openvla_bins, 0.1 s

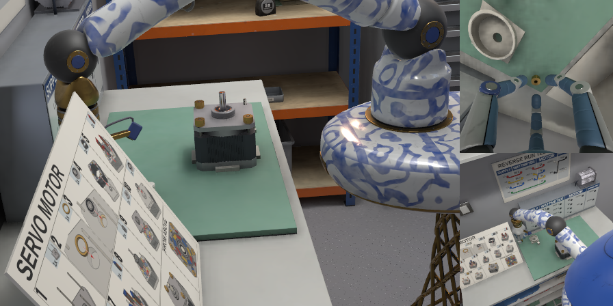R -215 95 1075, 4 92 39, 14 38 -91, 36, tips 0 -26 147, 23 13 147, -22 13 147. Base. Camera 583, -5 -90 -43

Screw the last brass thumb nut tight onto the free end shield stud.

128 128 128 128 128 128 65 128 128 128 128 128 128 128 128 128 128 128 128
